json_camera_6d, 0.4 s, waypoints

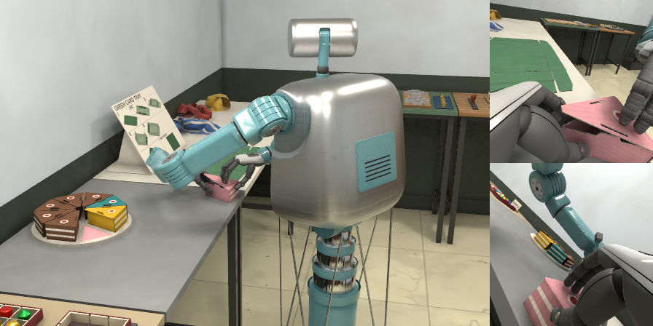R -46 69 2138, -53 85 6, -77 -45 -46, 35, tips 17 21 124, 21 71 125, 4 72 126. L -118 90 2179, 71 70 0, -23 24 -94, 21, tips 14 -26 124, 21 -63 125, 4 -61 125. Base. Camera 1598, 0 -95 -31
{"right": {"position": [-0.046, 0.069, 2.138], "rotation": [0.364, 0.288, -0.886, -0.765, -0.450, -0.461], "gripper": 0.035, "thumb": [0.017, 0.021, 0.124], "index": [0.021, 0.071, 0.125], "middle": [0.004, 0.072, 0.126]}, "left": {"position": [-0.118, 0.090, 2.179], "rotation": [0.665, -0.668, -0.334, -0.232, 0.240, -0.943], "gripper": 0.021, "thumb": [0.014, -0.026, 0.124], "index": [0.021, -0.063, 0.125], "middle": [0.004, -0.061, 0.125]}, "base": [0.000, 0.000, 0.000]}

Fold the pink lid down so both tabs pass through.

{"right": {"position": [-0.049, 0.073, 2.138], "rotation": [0.363, 0.290, -0.886, -0.844, -0.302, -0.444], "gripper": 0.034, "thumb": [0.013, 0.023, 0.125], "index": [0.021, 0.072, 0.125], "middle": [0.004, 0.073, 0.125]}, "left": {"position": [-0.117, 0.090, 2.179], "rotation": [0.664, -0.669, -0.334, -0.232, 0.240, -0.943], "gripper": 0.006, "thumb": [0.015, -0.036, 0.122], "index": [0.021, -0.057, 0.123], "middle": [0.004, -0.057, 0.123]}, "base": [0.000, 0.000, 0.000]}
